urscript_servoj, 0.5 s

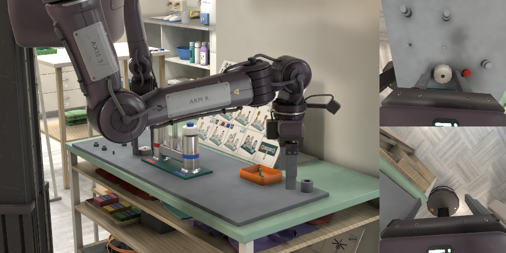R joints 12 -5 -26 87 7 -100 19, 477 -37 178, 0 0 -100, 0 -100 0, 110. L joints -2 84 -82 69 -6 14 37, 101 635 28, 0 0 -100, 78 63 0, 58. Torso joints 931. Base. Camera 335 -1282 608, -5 97 -25, 100 4 -2
servoj([0.2152, -0.0827, -0.4573, 1.5182, 0.1281, -1.7482, 0.3374]) # right
rq_move(0) # right
servoj([-0.0285, 1.4656, -1.4360, 1.2100, -0.1051, 0.2502, 0.6372]) # left
rq_move(120) # left
set_torso([0.931])
set_base([0.000, 0.000, 0.0000])

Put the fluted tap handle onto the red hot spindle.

servoj([-0.0268, 1.4660, -1.4350, 1.2096, -0.1084, 0.2521, 0.6362]) # left
rq_move(181) # left
set_base([0.000, 0.000, -0.0002])
